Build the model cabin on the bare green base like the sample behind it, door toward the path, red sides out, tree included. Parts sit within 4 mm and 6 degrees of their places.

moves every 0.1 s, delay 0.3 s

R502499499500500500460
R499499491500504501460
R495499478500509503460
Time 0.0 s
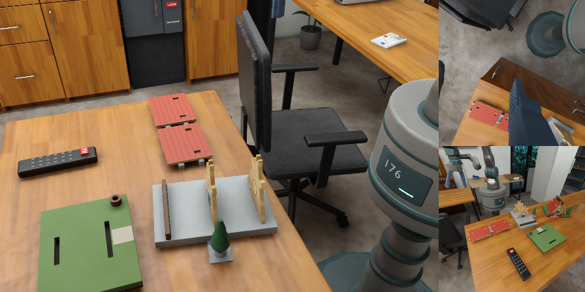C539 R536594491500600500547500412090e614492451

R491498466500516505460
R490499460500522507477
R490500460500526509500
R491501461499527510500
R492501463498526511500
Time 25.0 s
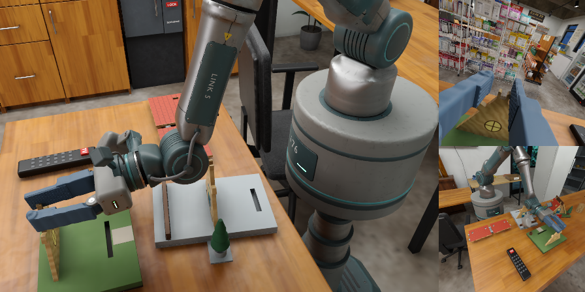C539 R425621356406516471470498595030e522527404

hold
hold
R500493502
R500487503
R500478504
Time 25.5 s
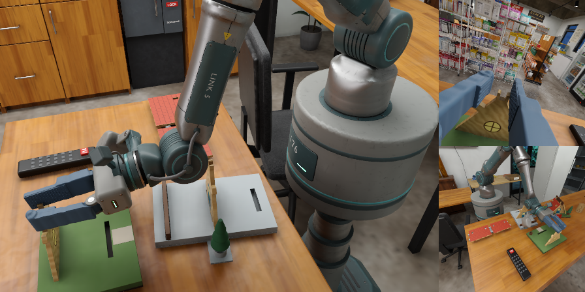C539 R425621356406516470470498595030e522527404

R502474505
R511476507498504497500
R521484510497509494500
R529491511495513490500
R531495513492516486500
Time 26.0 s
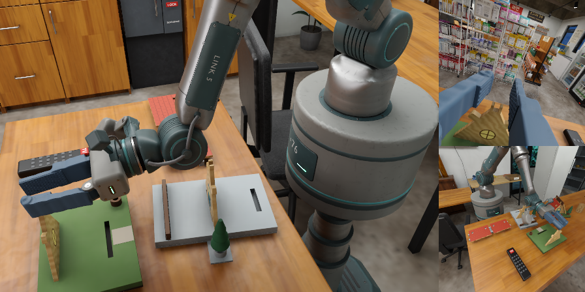C539 R425612358406517472471499596030e527520408

R532497513489518483500
R532498513487518481500
R532499512485517481500
R532499512483517481500
R532499513482517481500
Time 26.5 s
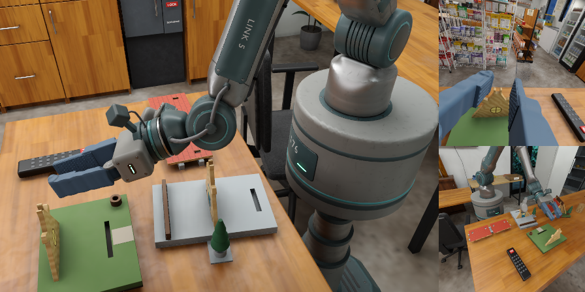C539 R439609363406534491496514599030e538512409

R532498513482517482500
R534498513482517483500
R536499514483519484500
R538499515486520485500
R540499516490522486500
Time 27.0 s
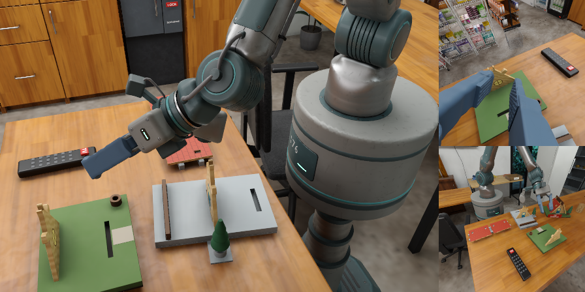C539 R454609369421561503532537587030e550502416

R542500517495523485500
R543501518498524484500
R543502518500524482500
R542503517500524480500
R540504516498523479500
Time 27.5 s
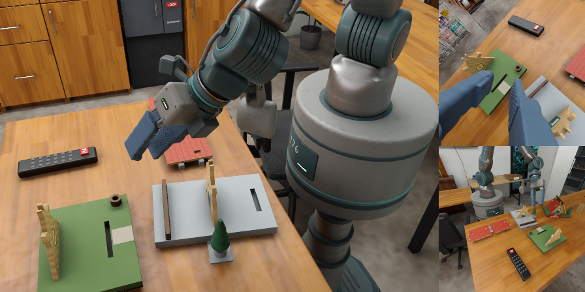C539 R476609377445582517573537558030e559496423

R537507515496521479500
R532511513496518480500
R525514509496515483500
R514510505498509490500
R505504503499504496500
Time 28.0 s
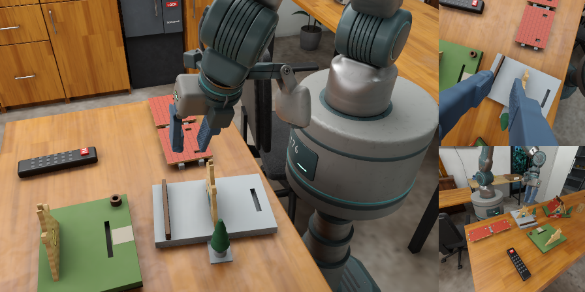C539 R494612385484595528596509526030e557496425

R502499502500501499500
hold
hold
R502506501
R504515500
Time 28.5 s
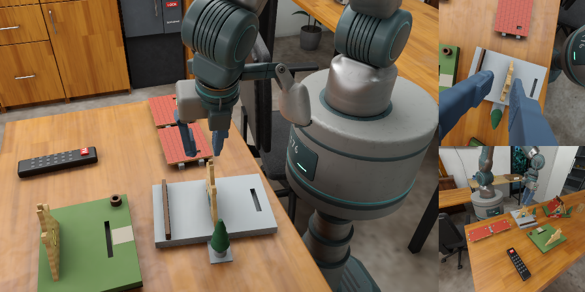C539 R498615386495596527599500517030e555497424

R503525500500500499500
R501531500
R499532501
R500529501
R500523502
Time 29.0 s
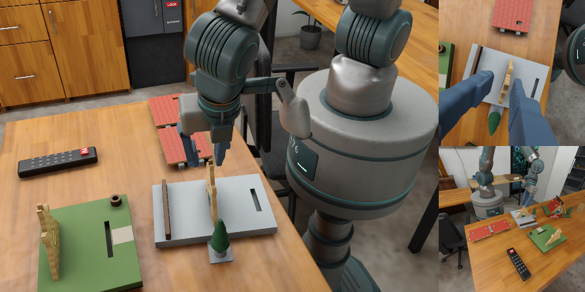C539 R499624385496596527599499517030e551500420

R500518501
R499513501
R500509501
hold
R501501501
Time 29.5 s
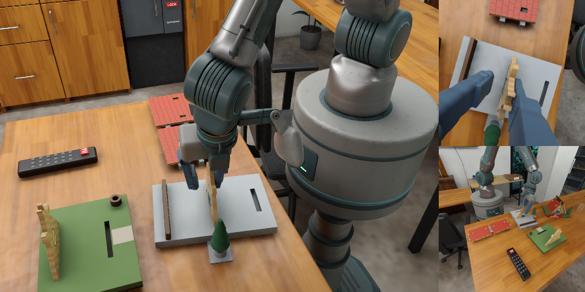C539 R498636385496596527599499517030e546505415

hold
R500499501
hold
R501498502500500501470
R501498501
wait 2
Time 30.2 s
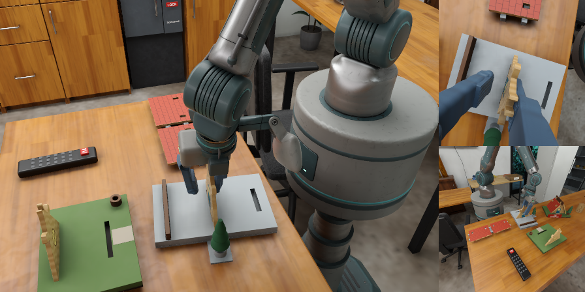C539 R498638385496596527599499517030e545505414

hold
hold
R501497502
R501493502
R501487502
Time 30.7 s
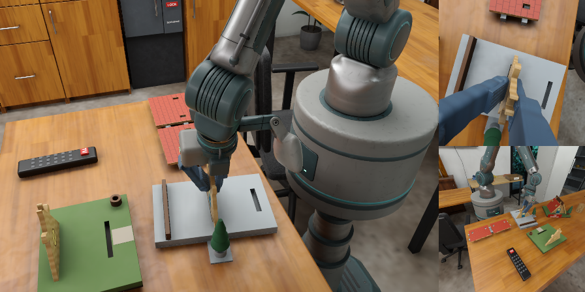C539 R498638385495596527599500517007e546505414

R501480501
R499476502498505501500
R494476504495513503500
R490481505493521505500
R487485504492526507500
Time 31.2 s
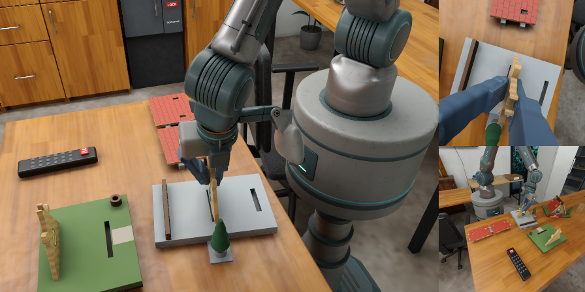C539 R498631385495596526599501515007e549502417

R486488501492528507500
R485490499491528507500
R484491497491528507500
R483492497491528507500
R483493496490528506500
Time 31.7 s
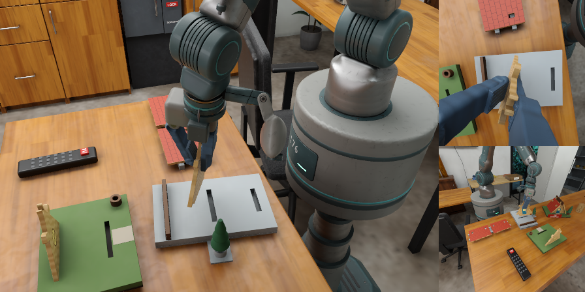C539 R491624386494599515595510471007e550499424

R483495495490528505500
R482495494490528504500
R482496493491528504500
R482497492491529503500
R483498492491529502500
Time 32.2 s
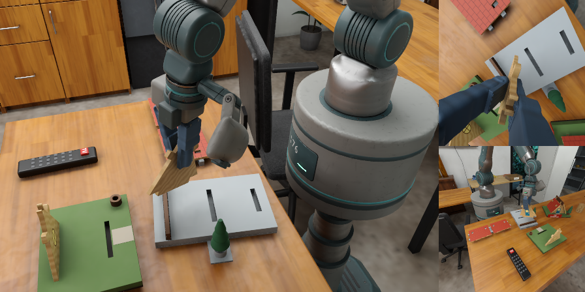C539 R483622383490599504572510431007e549498427

R483498491491529500500
R483499491491529499500
R483500491492529497500
R483500490492529496500
R484500490492528495500
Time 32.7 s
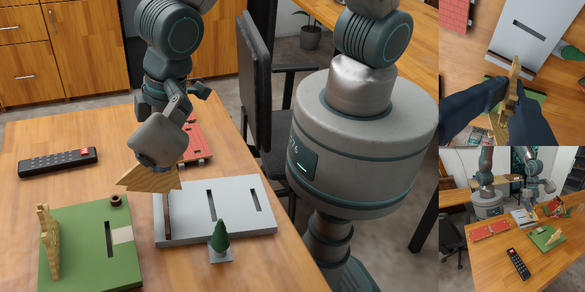C539 R473621378488599494524497403007e544501426

R484500490493528494500
R485501490493528492500
R485502489493528492500
R485503490493528491500
R486503490494528490500
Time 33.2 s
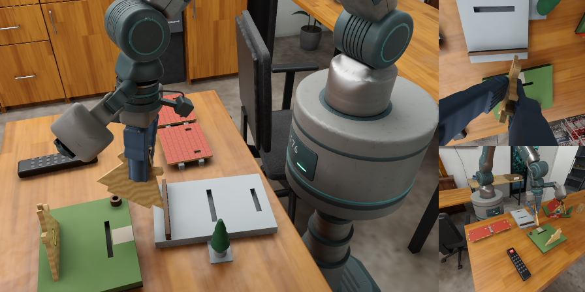C539 R465622372493599487473485405007e536505424

R486503489494527489500
R486504489494527489500
R486505489494527488500
R487507489494527488500
R488509490495526489500
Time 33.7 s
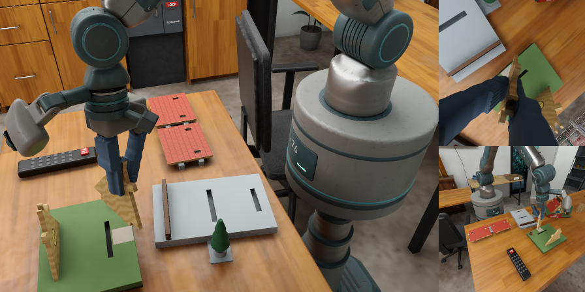C539 R457624366502597478429486431007e527513422

R489512491496524490500
R493511494498517492500
R497506497499508496500
hold
hold
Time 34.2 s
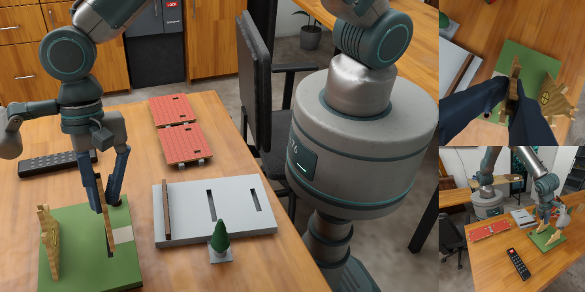C539 R451630361510594469406499467007e518521420

R502498502500500500500
R501499501
R500501501
R500503502
R500505503501500499500
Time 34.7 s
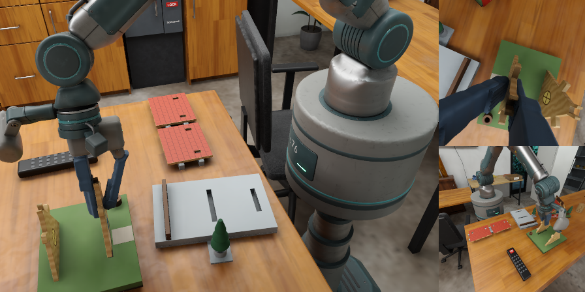C539 R451630361510594468405499469007e518521420

R501505503
R500505502
R501504501
R501504501
R501504502
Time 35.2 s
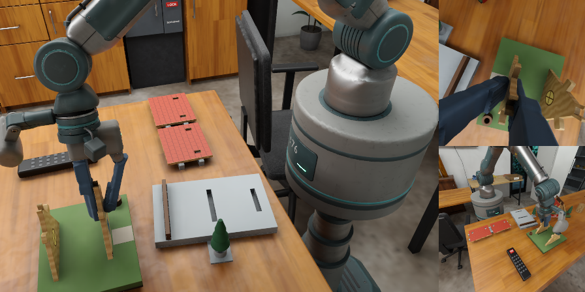C539 R451633361511595469405501469007e517523419

R500503504
R500503504501500500500
R501503502502500500500
R502505500503500501500
R502505500504500501500
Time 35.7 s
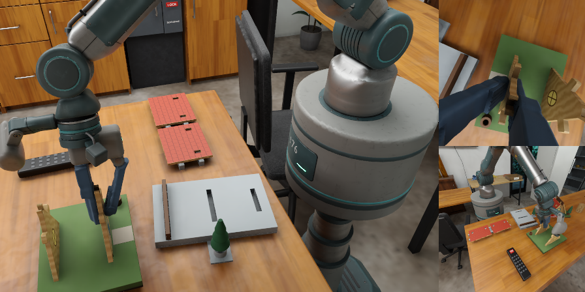C539 R450635362511594469405500469007e516524419

R502504499504500501500
R501503500
hold
R501500501
hold
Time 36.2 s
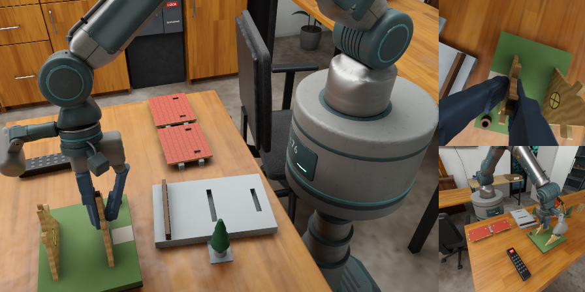C539 R450638361509596475405500469007e516525417

hold
R501499501500500500500
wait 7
R501499501500500500523
hold
hold
hold
hold
hold
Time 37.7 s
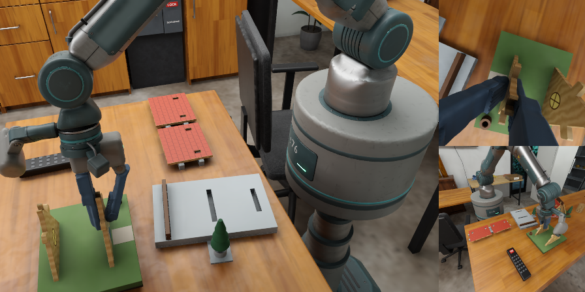C539 R450638361509596475405501469021e516525417

R500494501500500500504
R499488501
R498479500
R499471500
R499463500
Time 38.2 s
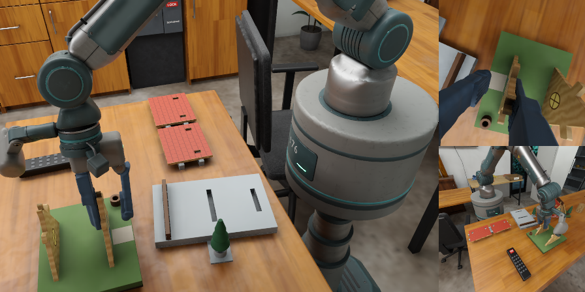C539 R450636361509596475405501469034e516524417

R501460503
R503467512500502500500
R508478525501506501500
R514489543502510502500
R520495556503514503500
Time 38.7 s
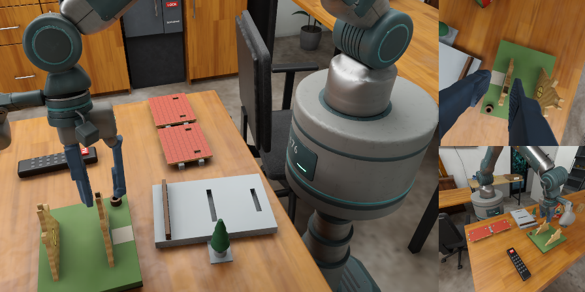C539 R450620362508596475405501470034e521518420

R523501564503516504500
R523505564503516505500
R523508563504516505500
R524509563504516504500
R525510563504516501500
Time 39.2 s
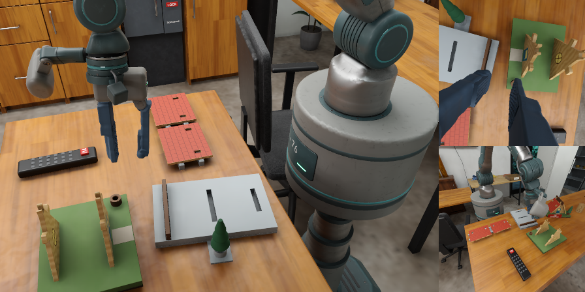C539 R457618385498597477401496490034e531506431

R525511563504516498500
R525513562505517495500
R527514561505517492500
R528515561504516488500
R529515560503516486500
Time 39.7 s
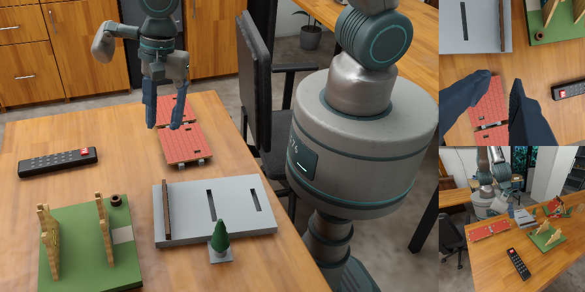C539 R470624419490598485402494521034e545496446

R531517559503516484500
R532517556502516484500
R529517546501513487500
R524516534501510490500
R514510517501506494500
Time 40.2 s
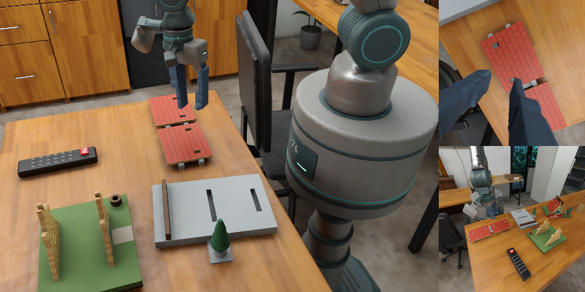C539 R484632449510599489413514547034e541497456

R506504506
hold
hold
hold
hold
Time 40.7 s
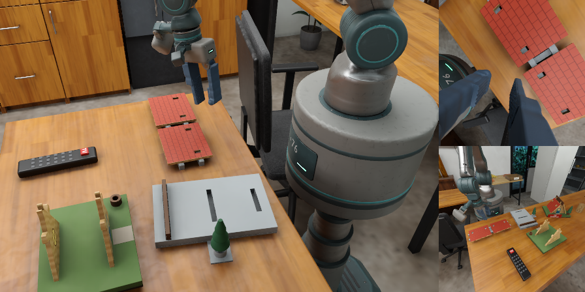C539 R490637458518598488420521556034e538499460

R501499498
hold
R501499498
hold
hold
hold
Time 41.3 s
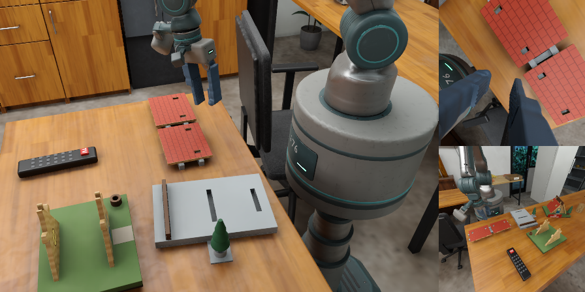C539 R490637458518598488420521556034e538499460

R503512497
R504525495501499500500
R504528495
R502521498
R502512500500500501500
R502507500
R498502502
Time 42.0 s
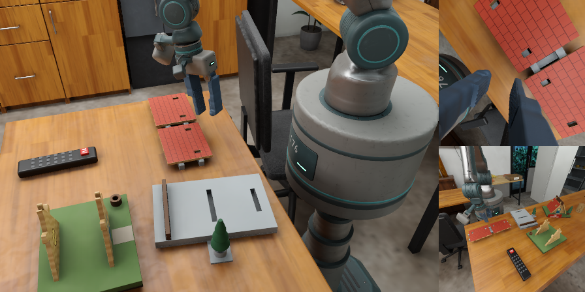C539 R490646456518598489419521555034e530503459

R495500503
R493499505
R494499505
R493499506
R492499506
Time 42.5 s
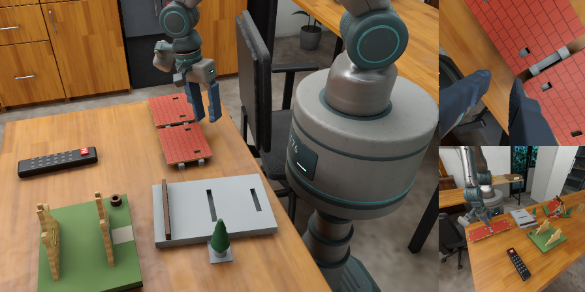C539 R489649457518598489419521555034e528505460

R491499506
R491499506
R491499507
R492499507
R492498506
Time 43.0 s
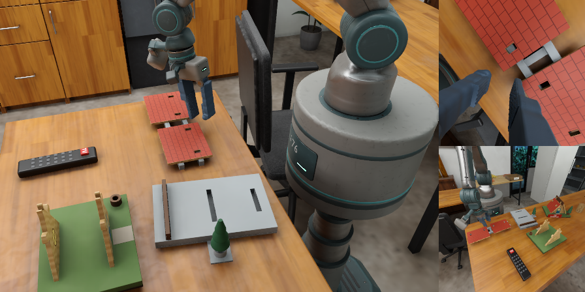C539 R485649461518598489419521555034e526507462

R493498505
R493499505
R494499504
R500499500500500501500
R506497496502500503500
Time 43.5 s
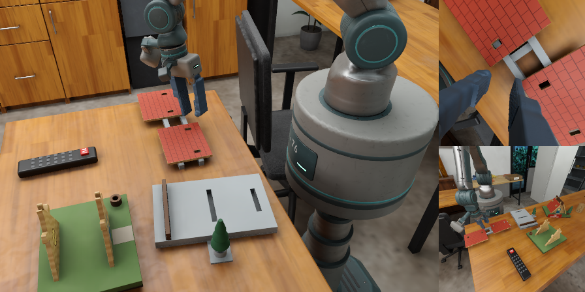C539 R480649464518598489419521555034e524508464

R512495492505500507500
R514494491508500510500
R511495493506500508500
R505497497502500504500
R500499500
